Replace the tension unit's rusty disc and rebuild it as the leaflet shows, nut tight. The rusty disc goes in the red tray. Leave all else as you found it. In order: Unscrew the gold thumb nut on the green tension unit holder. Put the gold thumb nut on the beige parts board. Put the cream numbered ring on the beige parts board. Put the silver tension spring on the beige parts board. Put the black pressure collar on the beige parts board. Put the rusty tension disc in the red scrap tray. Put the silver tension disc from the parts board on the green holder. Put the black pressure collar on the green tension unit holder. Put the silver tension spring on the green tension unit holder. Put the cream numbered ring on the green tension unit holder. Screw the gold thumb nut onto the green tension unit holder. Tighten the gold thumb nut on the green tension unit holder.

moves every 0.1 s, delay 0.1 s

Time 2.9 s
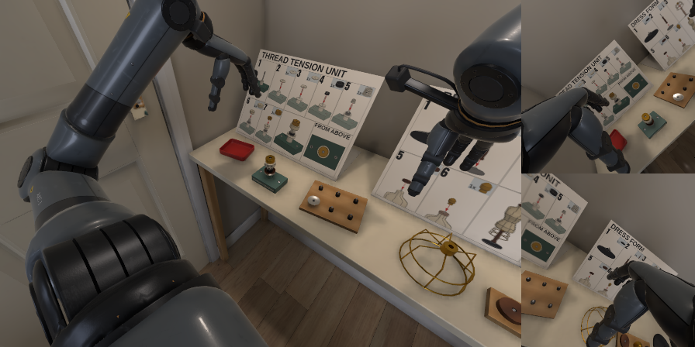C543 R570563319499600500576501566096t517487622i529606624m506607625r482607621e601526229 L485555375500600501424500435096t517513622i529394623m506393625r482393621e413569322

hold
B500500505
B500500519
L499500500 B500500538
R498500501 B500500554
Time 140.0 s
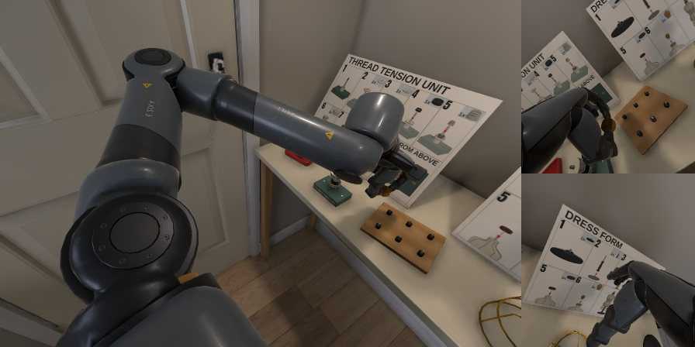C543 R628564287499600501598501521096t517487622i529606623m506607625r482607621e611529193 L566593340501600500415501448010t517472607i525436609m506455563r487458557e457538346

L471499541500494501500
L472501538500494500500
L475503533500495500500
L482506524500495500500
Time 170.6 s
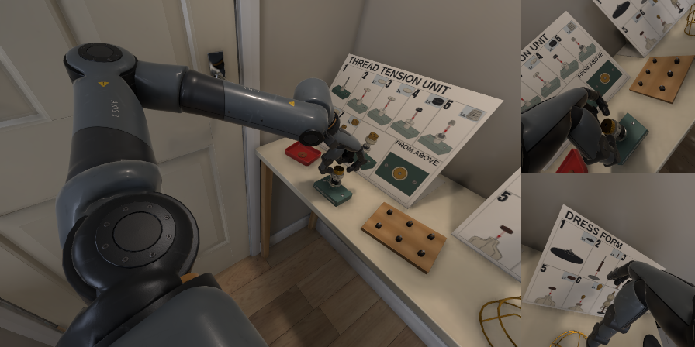C543 R628563287499600501598501521096t517487622i529606623m506607625r482607621e611529193 L550599362499600500407499464021t517480608i526428609m506457574r487460566e441534340

L499500500501455501500t500499500i500501500
L499499500501449501500t501496499i500503499m500500499r500500499
L498501499501444501500t500496500i499503500m500500501r500500501
L499500499501443501500t500498500i500502500m500499500r500500501e545507515
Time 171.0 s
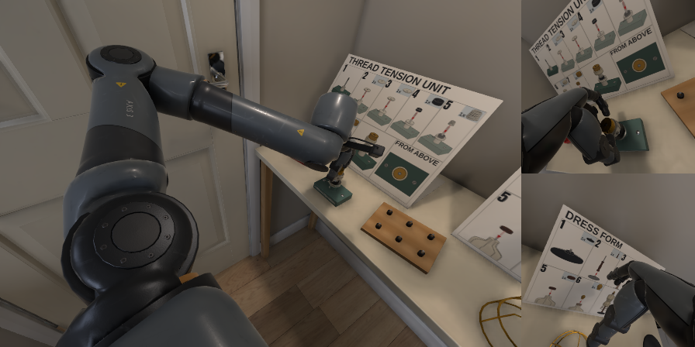C543 R628563287499600501598500521096t517487622i529606623m506607625r482607621e611529193 L550599361499600499454499411018t517478607i526430608m506457574r487460566e446536343

L500500499501442501500t500501501m500500501
L500500499501441502500t500501500i500501500e557503508
L500500498501448503500t501498499i500504499m500500498r500500498
L500499498501462503500t500496500i500504500m500499500r500500499e535498500
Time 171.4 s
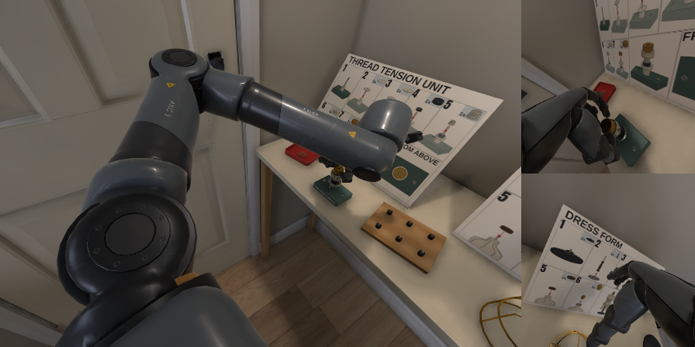C543 R628563287499600501598500521096t517487622i529606623m506607625r482607621e611529193 L550599361501600499537499407017t517477608i526431609m506456575r487460567e466538348

L499500498500476502500t500496500i500504500m500500501r500501500e522493498
L499499499500487501500t500496501i500504501m500500501r500500501e514490497
L499499500500499501500t500502500i500504500e502490498
L499500500500515500500t500499499i500501499e491490498
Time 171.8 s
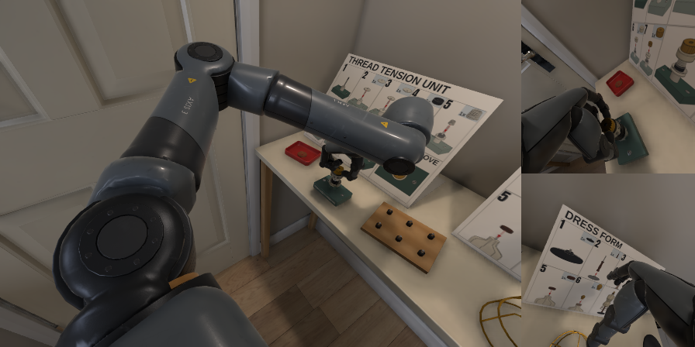C543 R628563287499600501598500521096t517487622i529606623m506607625r482607621e611529193 L550598360500600500564500423012t517474608i525436609m506456575r487460567e477536347

L499501501499531500500t501496498i500503498m500500497r500500497
L500500501499545499500t500497499i500501499
L500500501499554499500t500497499i500502499m500500497r500500497
L500500501499558499500t500497499i500503499m500500497r500500497
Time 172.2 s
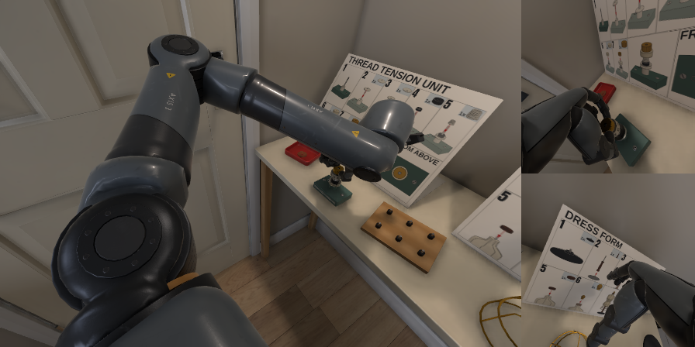C543 R628563287499600501598501521096t517487622i529606623m506607625r482607621e611529193 L550599361499600499517500401011t518473607i525436608m506456572r487460564e468533347

L501500501499558499500i500504498m500500497r500500497
L501500500499558499500t500496498m500500497r500500497
L501499500499555498500i499505498m500500497r500500497
L502499500499549498500t500494498i499507498m500500497
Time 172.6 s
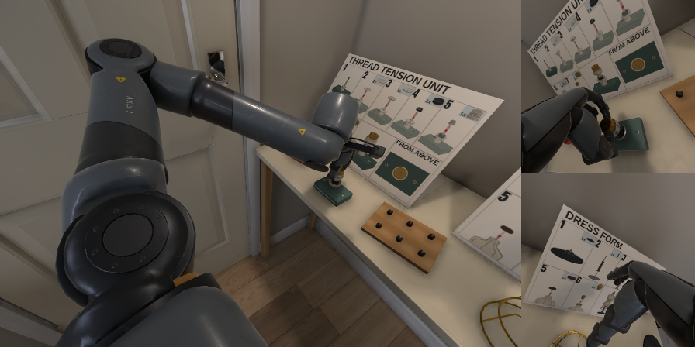C543 R628563287499600501598501521096t517487622i529606623m506607625r482607621e611529193 L550599361498600500435498424010t517472607i526436608m506456569r487460561e447534342

L502500501499544498500m500500497r500499497
L502500501499540499500t501494498m500500497
L501500501500539500500
L502500501499538500500m500499498r500499499e513496505
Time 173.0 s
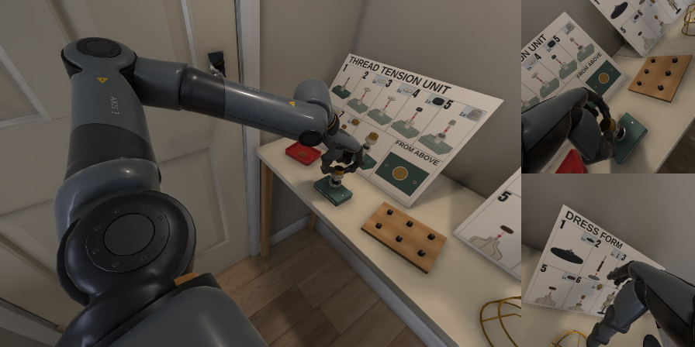C543 R628563287499600501598500521096t517487622i529606623m506607625r482607621e611529193 L550599362499600500402499479010t517472607i525437608m506456565r487459557e441533340

L502500501499539500500
L502500500499541499500e521510511
L502499499498544499500
L502500499498549500500
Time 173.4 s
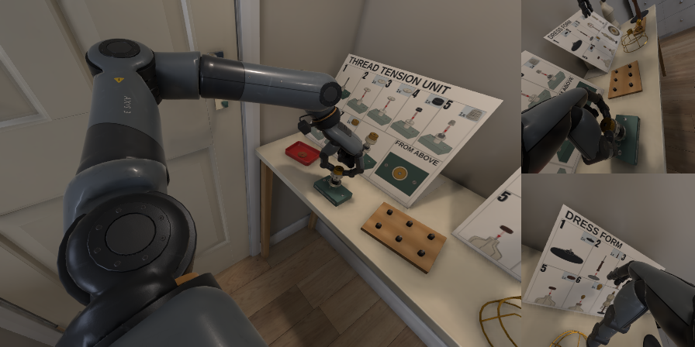C543 R628563287499600501598500521096t517487622i529606623m506607625r482607621e611529193 L551599362499600501408499538010t517472607i525437609m506455563r487458557e447534343

L503500499499553500500t501495499i500505498r500499500
L502499499499547500500t500498499i500502499
L502499499499535500500t500501500i500499500r500501500
L502499499499520501500r500501500
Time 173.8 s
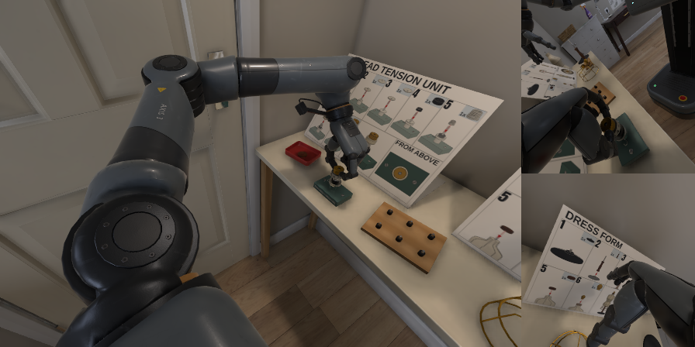C543 R628563287500600501598500521096t517487622i529606623m506607625r482607621e611529193 L551599361500600500455500589011t518472608i525436609m506455563r486457557e463540348

Lt499502500i500499500
Lt499503500i500498500
Lt499504500i500497499
L500500500500499500500t500502500i500498500
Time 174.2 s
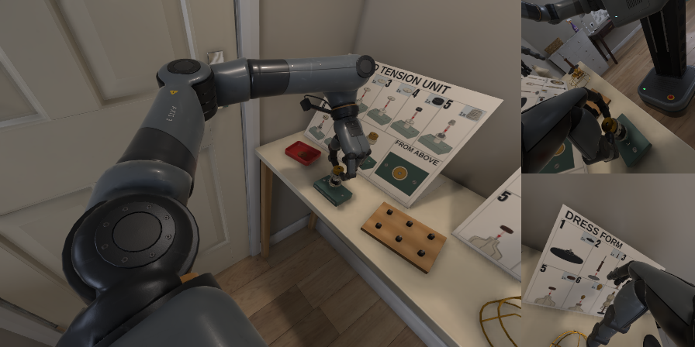C543 R628563287499600501598500521096t517487622i529606623m506607625r482607621e611529193 L552599361500600500465500594015t517475608i526434609m506455563r487458557e468542348

L499500500500489500500t500504500i500494500m500501504r500501503
L499500500500476500500t500502500m500500506r500501505
L499500501501461501500t500502500m500500506r500501505e465487493
L498500501501449501500m500500506r500501506
